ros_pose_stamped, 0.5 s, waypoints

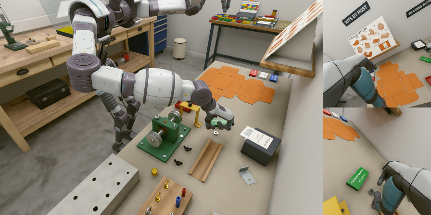R 869 -350 41, 0 0 -100, 93 36 0, 11, tips 24 36 133, 26 80 135, 9 54 93. L 659 164 462, 0 0 -100, -100 0 0, 119, tips 22 14 152, 30 -130 154, 6 -130 154. Base. Camera 876 -1007 656, -32 71 -63, 91 42 0
right_pose: {position: {x: 0.8691, y: -0.3497, z: 0.0405}, orientation: {x: 0.565, y: 0.825, z: 0.001, w: 0.002}}
right_gripper: {position: 0.0106}
right_thumb: {thumb_x: 0.0240, thumb_y: 0.0361, thumb_z: 0.1334}
right_index: {index_x: 0.0261, index_y: 0.0800, index_z: 0.1350}
right_middle: {middle_x: 0.0086, middle_y: 0.0543, middle_z: 0.0930}
left_pose: {position: {x: 0.6587, y: 0.1637, z: 0.4622}, orientation: {x: 0.707, y: -0.707, z: 0.002, w: 0.001}}
left_gripper: {position: 0.1190}
left_thumb: {thumb_x: 0.0215, thumb_y: 0.0136, thumb_z: 0.1519}
left_index: {index_x: 0.0299, index_y: -0.1296, index_z: 0.1536}
left_middle: {middle_x: 0.0058, middle_y: -0.1301, middle_z: 0.1545}
base: {forward: 0.0000, left: 0.0000, turn_left: 0.000}

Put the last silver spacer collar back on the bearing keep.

right_pose: {position: {x: 0.8673, y: -0.3420, z: -0.0056}, orientation: {x: 0.565, y: 0.825, z: 0.001, w: 0.003}}
right_gripper: {position: 0.0108}
right_thumb: {thumb_x: 0.0240, thumb_y: 0.0360, thumb_z: 0.1332}
right_index: {index_x: 0.0261, index_y: 0.0804, index_z: 0.1352}
right_middle: {middle_x: 0.0086, middle_y: 0.0545, middle_z: 0.0933}
left_pose: {position: {x: 0.6592, y: 0.1638, z: 0.4619}, orientation: {x: 0.707, y: -0.707, z: 0.002, w: 0.001}}
base: {forward: -0.0001, left: 0.0001, turn_left: 0.000}
